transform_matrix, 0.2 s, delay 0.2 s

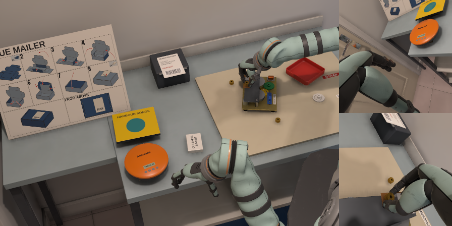R 426 -440 70, 0 0 -100, 88 -47 0, 6, tips 13 26 104, 13 51 106, 6 36 62. L 391 103 194, 0 0 -100, -100 0 0, 81, tips 13 10 103, 18 -89 104, 3 -89 105. Base. Camera 83 775 1222, 33 -62 -71, -92 -39 -8
right matrix: 0.474 0.880 0.001 0.426 0.880 -0.474 0.002 -0.440 0.002 0.000 -1.000 0.070; gripper: 0.006; thumb: 0.013 0.026 0.104; index: 0.013 0.051 0.106; middle: 0.006 0.036 0.062
left matrix: 0.000 -1.000 -0.002 0.391 -1.000 0.000 0.001 0.103 -0.001 0.002 -1.000 0.194; gripper: 0.081; thumb: 0.013 0.010 0.103; index: 0.018 -0.089 0.104; middle: 0.003 -0.089 0.105
base: 0.000 0.000 0.000

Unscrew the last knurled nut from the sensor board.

right matrix: 0.183 0.983 -0.006 0.425 0.983 -0.183 0.003 -0.440 0.002 -0.007 -1.000 0.068; gripper: 0.000; thumb: 0.014 0.037 0.101; index: 0.015 0.040 0.101; middle: 0.006 0.036 0.059
left matrix: 0.000 -1.000 -0.001 0.391 -1.000 0.000 0.001 0.102 -0.001 0.001 -1.000 0.194
